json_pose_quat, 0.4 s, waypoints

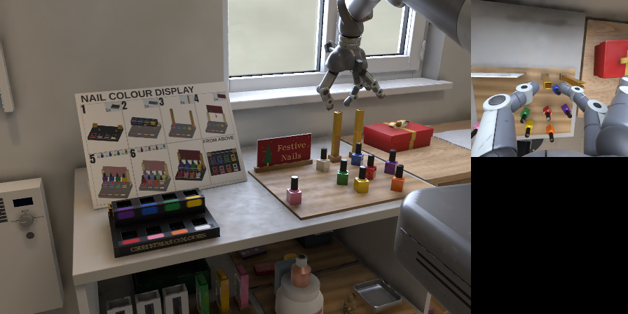R 864 -108 1001, 27 -5 -96, 13 -99 9, 38, tips 0 -32 176, 30 125 157, 0 29 178, -30 125 156. Camera -232 450 1260, 92 -20 -34, -21 -98 -1
{"arm": {"position": [0.864, -0.108, 1.001], "rotation": [0.037, 0.988, 0.070, 0.135], "gripper": 0.038, "thumb": [0.000, -0.032, 0.176], "index": [0.030, 0.125, 0.157], "middle": [0.000, 0.029, 0.178], "ring": [-0.030, 0.125, 0.156]}}

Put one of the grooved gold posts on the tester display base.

{"arm": {"position": [0.863, -0.107, 0.972], "gripper": 0.029, "thumb": [0.000, -0.027, 0.176], "index": [0.030, 0.124, 0.157], "middle": [0.000, 0.024, 0.178]}}
